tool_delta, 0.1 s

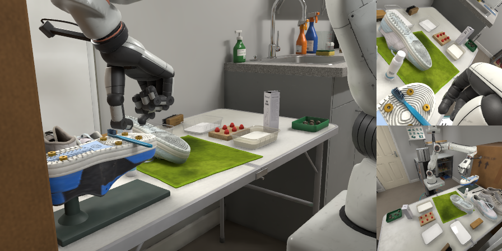R -112 189 738, 0 100 0, 51 0 86, 11, tips 25 44 154, 25 90 157, 9 62 105, -14 57 94, -30 56 84. Base. Camera 1072, -1 24 97, 100 3 0

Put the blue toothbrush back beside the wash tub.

R507502496500500450499t500500500i500500500m500500500r500500500l500500500 B500500500
